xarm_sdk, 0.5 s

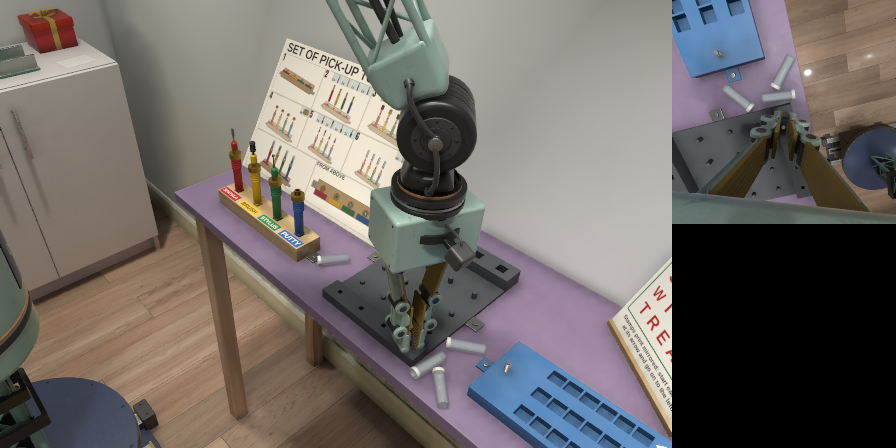R 522 -632 36, 0 0 -100, -92 38 0, 11. Camera 74 -961 637, 54 59 -59, 74 -67 1
arm.set_servo_cartesian([522.2, -632.2, 36.0, -180.0, 0.0, -112.6])
arm.set_gripper_position(52)

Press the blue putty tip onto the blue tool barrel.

arm.set_servo_cartesian([526.3, -596.1, 74.0, -180.0, 0.0, -112.6])
arm.set_gripper_position(0)
